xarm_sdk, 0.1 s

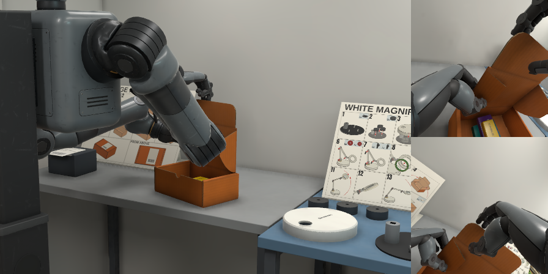R 600 34 262, 47 -6 -88, 88 -9 47, 47, tips 17 14 124, 26 79 125, 6 78 125, -13 40 67. L 612 43 122, -15 -88 -45, -99 15 4, 2, tips 16 -31 123, 24 -49 124, 6 -50 124, -14 -43 56. Base. Camera -765 -1060 494, 77 60 -19, 62 -79 1
right.set_servo_cartesian([599.9, 33.9, 261.5, 151.9, 0.6, 84.2])
right.set_gripper_position(420)
right.move_thumb(17.2, 14.4, 123.6)
right.move_index(26.4, 78.6, 124.6)
right.move_middle(5.6, 78.1, 124.6)
right.move_ring(-13.1, 40.3, 66.5)
left.set_servo_cartesian([612.3, 42.5, 122.4, 175.2, -63.4, -94.5])
left.set_gripper_position(19)
left.move_thumb(16.3, -30.5, 122.6)
left.move_index(23.6, -48.8, 124.1)
left.move_middle(5.6, -49.5, 124.1)
left.move_ring(-13.6, -43.0, 56.2)
base.move(0.0, 0.0, 0.0)

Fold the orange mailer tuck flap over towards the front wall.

right.set_servo_cartesian([602.0, 33.8, 261.3, 152.0, 0.6, 84.2])
right.set_gripper_position(419)
right.move_thumb(17.1, 13.9, 123.4)
right.move_index(26.4, 79.1, 124.8)
right.move_middle(5.6, 78.3, 124.7)
right.move_ring(-13.2, 40.3, 66.3)
left.set_servo_cartesian([612.6, 42.7, 121.2, 175.2, -63.4, -94.4])
left.set_gripper_position(0)
left.move_thumb(17.6, -52.5, 114.6)
left.move_index(22.8, -36.4, 118.5)
left.move_middle(5.6, -37.8, 117.0)
left.move_ring(-13.5, -43.1, 56.2)
